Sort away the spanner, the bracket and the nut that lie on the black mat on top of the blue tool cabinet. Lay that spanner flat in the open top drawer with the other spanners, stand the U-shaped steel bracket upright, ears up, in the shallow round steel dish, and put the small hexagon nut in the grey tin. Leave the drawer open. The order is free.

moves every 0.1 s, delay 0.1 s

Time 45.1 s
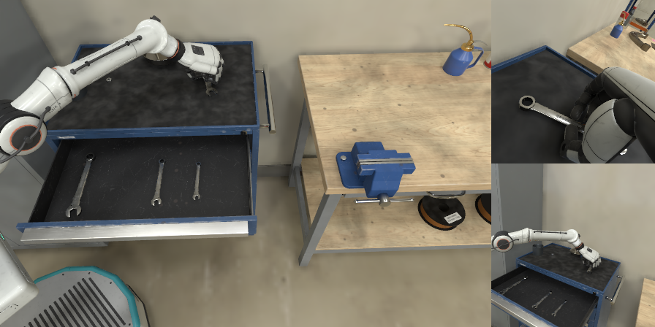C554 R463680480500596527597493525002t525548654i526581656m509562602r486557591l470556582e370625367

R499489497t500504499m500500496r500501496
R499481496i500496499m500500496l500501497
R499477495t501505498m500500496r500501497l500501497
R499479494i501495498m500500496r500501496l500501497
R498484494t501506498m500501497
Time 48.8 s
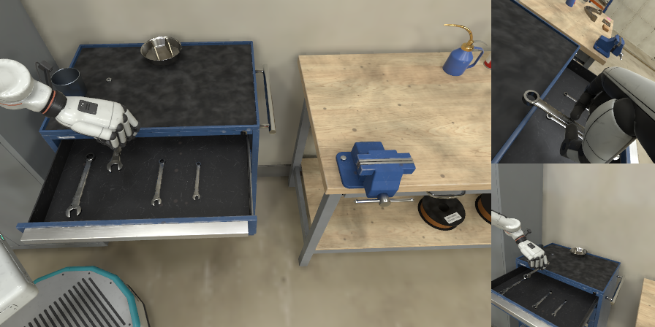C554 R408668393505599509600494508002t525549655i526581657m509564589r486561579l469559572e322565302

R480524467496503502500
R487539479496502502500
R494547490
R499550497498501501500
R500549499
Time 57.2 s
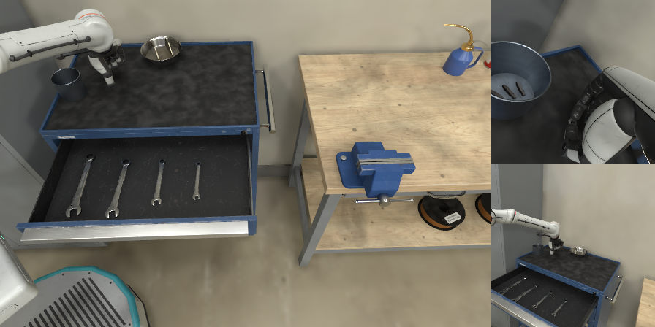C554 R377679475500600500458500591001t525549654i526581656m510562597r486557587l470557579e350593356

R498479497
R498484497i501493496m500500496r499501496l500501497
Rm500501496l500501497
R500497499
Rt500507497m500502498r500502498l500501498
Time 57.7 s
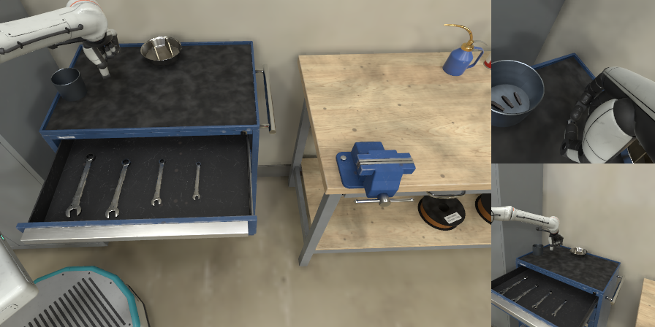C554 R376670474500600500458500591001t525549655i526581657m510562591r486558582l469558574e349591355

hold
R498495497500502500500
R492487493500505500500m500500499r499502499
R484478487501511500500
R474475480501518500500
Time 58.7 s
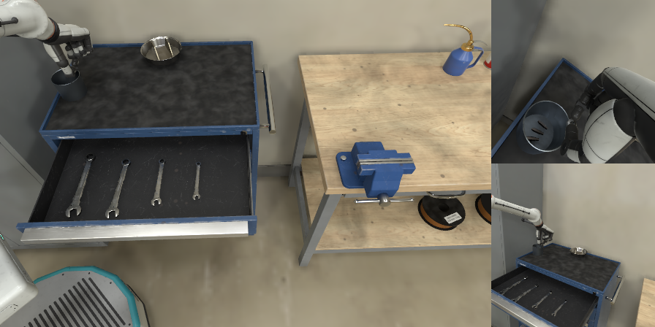C554 R356658461500600501501499600002t524549655i526581656m510564589r485561579l469560572e330571330

R491498493
hold
hold
R505504496499500500500
R508509494
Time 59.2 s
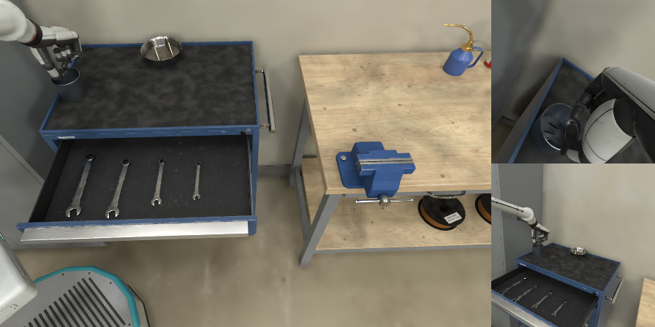C554 R353658459500600501505499600002t524549655i526581656m510564589r485561579l469560572e329571328

R507511495
R504509497
R502504498
hold
R500499498
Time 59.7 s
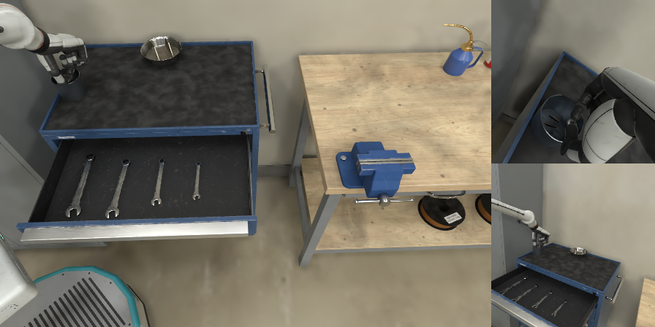C554 R356663457500600500505500600002t524549655i526581656m510564589r485561579l469560572e330571329

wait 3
R500498499t501503499i501496498
Rt500501500i500499500
R500498499t500499500i500501500
R500498498t500498500i500502500
R500497498t500497500i500503500
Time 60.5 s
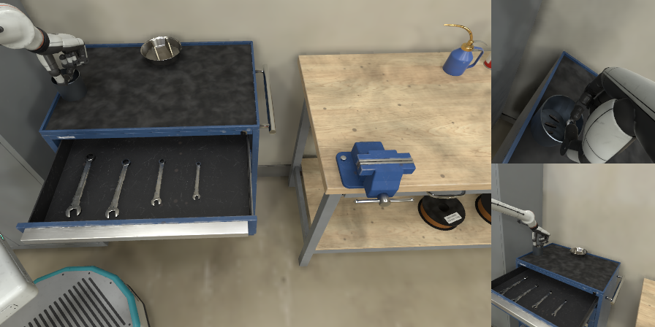C554 R356663457500600500505500600002t525549655i526581657m510564589r485561579l469560572e330571329

R500495498t500493500i499509500m500498507r500500504l500500503
R500486497t500493500i499510500m499499508r500499506l501497507
R499475495t500495500m499501510r500498505l501498505
R497463485i499503500m499500509r500497508l501497507
R495458474m500499507r500499505l501499506
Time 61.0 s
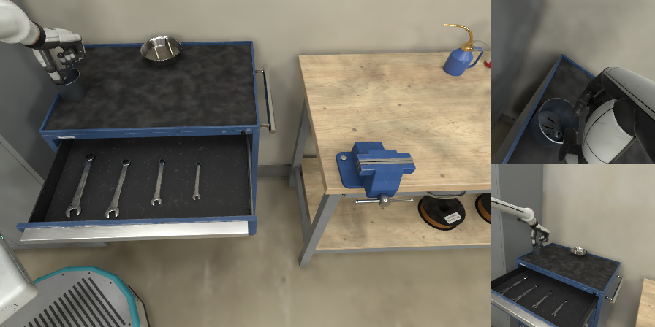C554 R355655456500600500505500600015t524541655i525592657m509563598r485560585l469557578e328569324

R493459463m500500503r500501504l501499505
R492466459m500500503r500500503
R492474464l501500501
R494481472
R497490484m500500501r500499502l500500501
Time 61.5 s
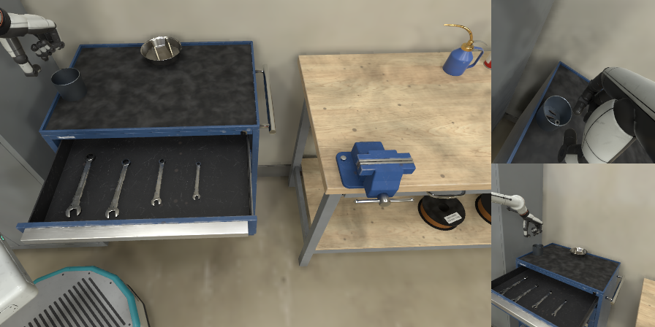C554 R351637438500600502506498600015t524541655i524593657m509562605r486558592l470556584e322566304

hold
hold
hold
hold
hold
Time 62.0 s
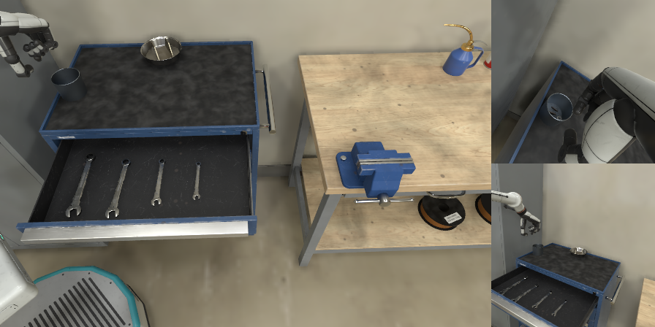C554 R351635435500600500505500600015t524541655i524593657m509562605r486557594l469556585e322566304

hold
hold
hold
hold
hold
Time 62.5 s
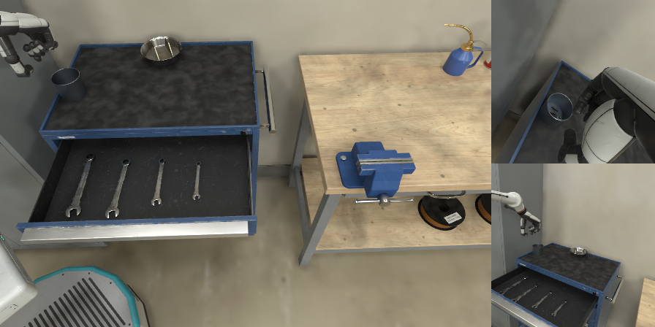C554 R351635435500600500505500600015t524541655i524593657m509562605r486557594l469556585e322566304

hold
hold
hold
hold
hold
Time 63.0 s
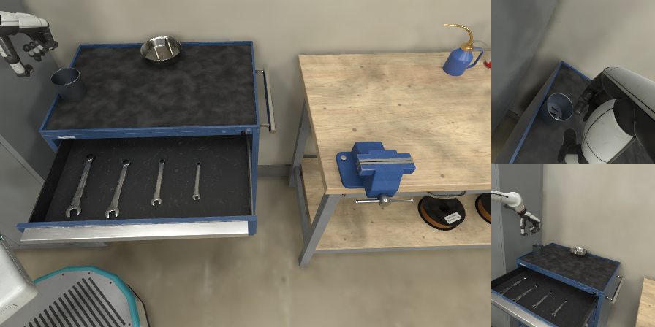C554 R351635435500600500505500600015t524541655i524593657m509562605r486557594l469556585e322566304

done
